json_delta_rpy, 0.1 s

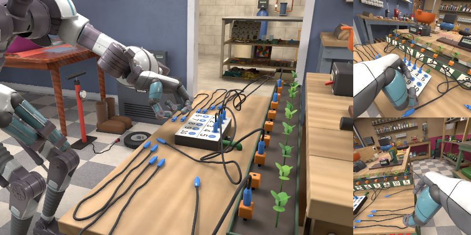R 705 -508 194, 17 62 -76, 97 -25 2, 50, tips 22 10 153, 21 107 155, 9 54 92. L 771 -67 76, 53 -37 -77, -58 -82 0, 16, tips 24 -32 133, 26 -83 135, 9 -54 93. Base. Camera 1084 -857 409, -35 86 -37, 93 37 0

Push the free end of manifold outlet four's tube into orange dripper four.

{"left": {"position": {"x": 5.1, "y": -7.5, "z": 4.7}, "grip": 0.14}}
